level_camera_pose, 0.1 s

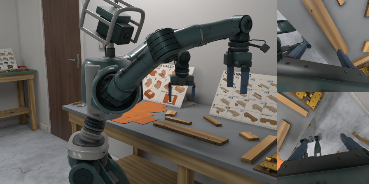R 334 205 1026, 0 100 -1, 7 -1 -100, 110. L 210 353 1462, 0 100 0, 100 0 -9, 98. Base. Camera 542, 0 21 98, 100 1 0
R584551507500600499507499400110 L552588615500600500600500491098 B500500500

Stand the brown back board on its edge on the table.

L553597625500600500598500521098
